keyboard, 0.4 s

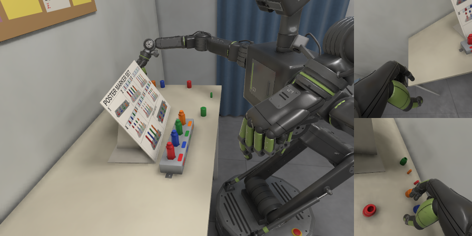R -258 522 1231, 0 100 0, -84 0 -54, 43, tips 15 18 124, 23 76 125, 6 76 125, -10 40 66, -21 39 60. L 139 298 334, 0 100 0, 99 0 12, 27, tips 15 -17 125, 15 -75 125, 6 -44 74, -10 -41 66, -21 -39 59. Base. Camera 599, -4 53 85, 100 8 0

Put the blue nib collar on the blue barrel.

R> a10 r2 w5 e16 x1
